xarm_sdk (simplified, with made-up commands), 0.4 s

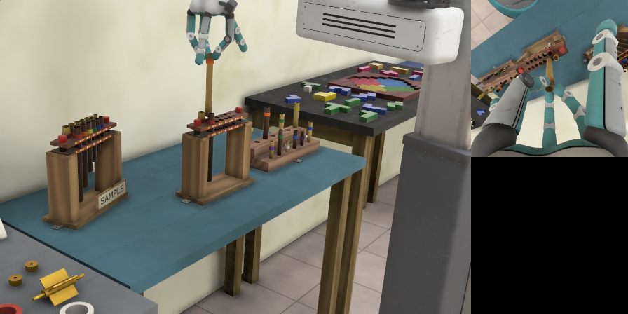R 510 128 955, 1 0 -100, 93 37 1, 10, tips 0 -12 146, 100 -32 140, 8 11 146, -8 11 146, -100 -32 140. Base. Camera -609 1001 1223, 71 -61 -34, -64 -77 5
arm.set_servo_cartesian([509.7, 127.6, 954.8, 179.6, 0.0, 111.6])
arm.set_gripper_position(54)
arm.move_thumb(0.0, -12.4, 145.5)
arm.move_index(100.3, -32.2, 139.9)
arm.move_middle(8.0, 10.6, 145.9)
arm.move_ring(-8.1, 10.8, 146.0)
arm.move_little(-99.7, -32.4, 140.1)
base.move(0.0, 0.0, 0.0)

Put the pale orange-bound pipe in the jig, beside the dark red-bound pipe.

arm.set_servo_cartesian([510.2, 130.9, 944.1, 179.7, 0.0, 111.5])
arm.set_gripper_position(0)
arm.move_thumb(0.0, 0.1, 137.7)
arm.move_index(100.7, -32.6, 139.5)
arm.move_middle(0.3, 1.1, 139.0)
arm.move_ring(-0.4, 1.0, 139.2)
arm.move_little(-100.2, -32.4, 140.1)
